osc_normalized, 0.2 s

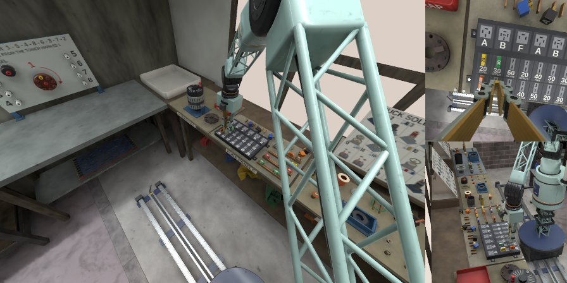R 582 695 68, -1 -2 -100, 0 -100 2, 7. Base. Camera 35 267 710, 47 48 -74, 71 -70 0

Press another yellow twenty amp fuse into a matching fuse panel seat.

[0.001, 0.005, -0.022, 0.003, -0.008, -0.009, 1.00, 0.000, 0.000, 0.000]
